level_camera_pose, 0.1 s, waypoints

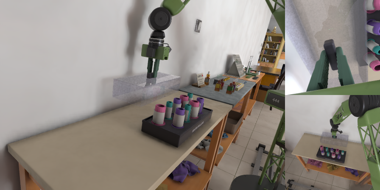R 60 164 821, 0 100 0, 83 0 -56, 17. Base. Camera 332, 3 29 96, 99 -11 0
R515541455500600500583500444017 B500500500

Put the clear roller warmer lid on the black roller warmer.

R522532451500600500584500446008 B500501500
